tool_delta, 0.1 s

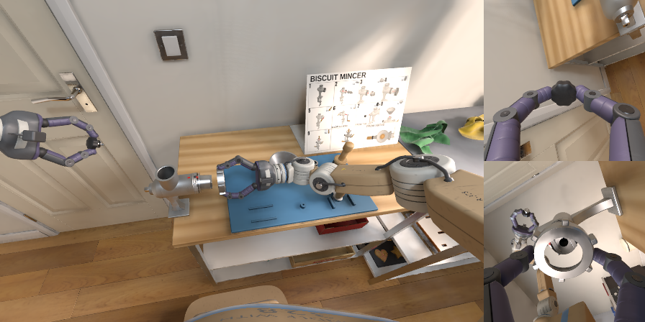R -51 456 324, -99 1 -15, 8 87 -48, 64, tips 0 -42 145, 0 39 146. L -369 328 344, 41 72 56, -8 64 -76, 23, tips 0 19 145, 0 -20 146. Base. Head -9 49. Camera 583, 0 75 66, 100 0 0

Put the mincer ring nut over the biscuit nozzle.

R499500517501500499485t500529493i500459487 L500500500500500500485t500476489i500535482 B500500500 E501500
